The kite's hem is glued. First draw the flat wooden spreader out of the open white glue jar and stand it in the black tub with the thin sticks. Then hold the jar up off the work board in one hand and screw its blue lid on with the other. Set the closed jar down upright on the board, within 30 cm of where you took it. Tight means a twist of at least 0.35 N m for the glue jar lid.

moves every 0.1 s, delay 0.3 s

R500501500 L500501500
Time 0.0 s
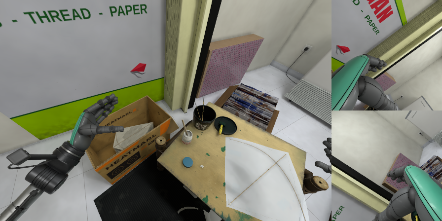C549 R617585289442486580581493558096t515488623i521606624m504606625r487607622l472604602e584571168 L464575314592484537539514409096t515512623i521394624m504394625r487393622l472396602e398586197

hold
Ri501500500r500489501l500498501
Ri502500500m501500500r500458494l502476507
Rm502500500r502437467l506446496
Rm502500500r503452448l507440467
Ri501500500l504464455
Rl501491467
Rl500501486
Ri500498501r500500495l501501494
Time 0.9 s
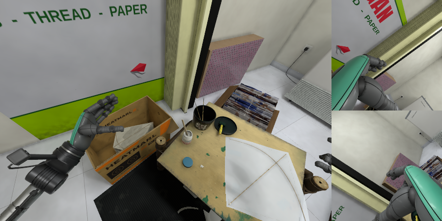C549 R617585289442486580581493558096t515488623i523606624m506606625r489542589l477547595e584571168 L464575314592484537539514409096t515512623i521394624m504394625r487393622l472396602e398586197

R497503503499500499500t500506501i500491501m500494500
R491506507498499498500t500511501i500486501m500488500
R481511515495498496500t500511501i500488500m500488500
R471517523492497493500t500512500i500490500m500488500
R464521530490497492500t500512500i500489500m500488500
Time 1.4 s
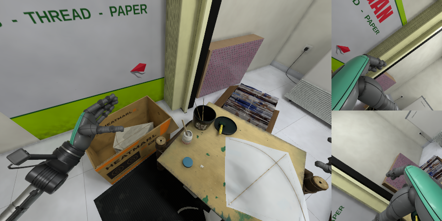C549 R616585290442487580581493558096t515489623i524601626m506605625r490540567l479539560e584571168 L464575314592484537539514409096t515512623i521394624m504394625r487393622l472396602e398586197

R461523532489497491500t500512500i500489500m500488500
R460523533489496491500t500512500i500490500m500488500
R460523533489496490500t500509500i500495500m500495500
R460523533489496490500t500503500i500497500m500495500
R460523533488496490500t500502500
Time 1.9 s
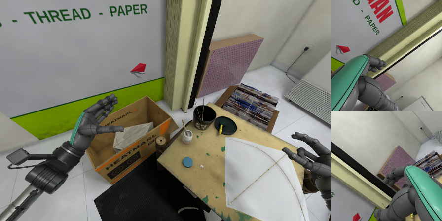C549 R602593301438503578578492562058t515509624i524581626m506584625r490540566l479539559e588573172 L464575314592484537539514409096t515512623i521394624m504394625r487393622l472396602e398586197

R460523533488496490500t500504499i500496499m500496499
R460523533489497490500t500501500i500500499m500499500
R460523533489497490500i500501500
R459523534489496491500e525506551
R459523534488496491500e524504557
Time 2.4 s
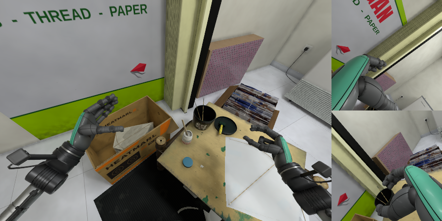C549 R581605318435528570572492569041t515518624i524574625m506575625r490540566l479539559e598578185 L464575314592484537539514409096t515512623i521394624m504394625r487393622l472396602e398586197

R461523534488497490500e516506560
R460523533488497490500e506508560
R460523533489496490500e497510560
R460523533489496491500
R460525533489496492500
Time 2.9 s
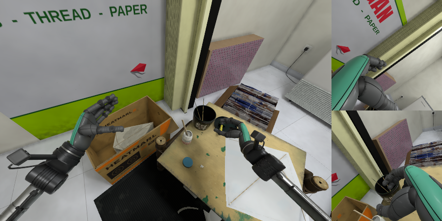C549 R561618335437551559567495574042t515518624i524575625m506575625r490540566l479539559e607583210 L464575314592484537539514409096t515512623i521394624m504394625r487393622l472396602e398586197

R463525530491497493500
R468527525494498495500
R473529519497499497500
R477530515
R482526511
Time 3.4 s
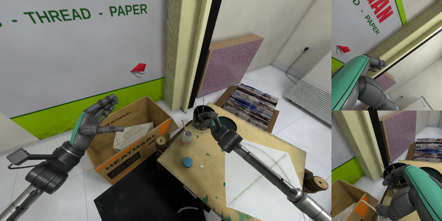C549 R542630351443569545561499579042t515518624i524575625m506575625r490540566l479539559e599590237 L464575314592484537539514409096t515512623i521394624m504394625r487393622l472396602e398586197

R488519508
R493511505e493502506
R497505502e499499504
R500502500500500500500e501499502
R500501499
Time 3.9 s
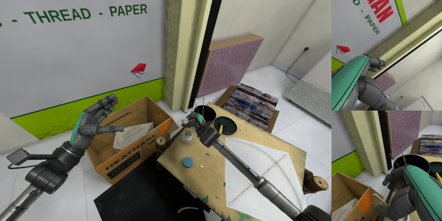C549 R532643358445572542561499580042t515518624i524575625m506575625r490540566l479539559e586597245 L464575314592484537539514409096t515512623i521394624m504394625r487393622l472396602e398586197

hold
R499501500t500504500i500497500m500497500
R498503499t500505500i500495500m500495500
R496504497t500505500i500495500m500495500
R495505496t500504500i500495500m500495500
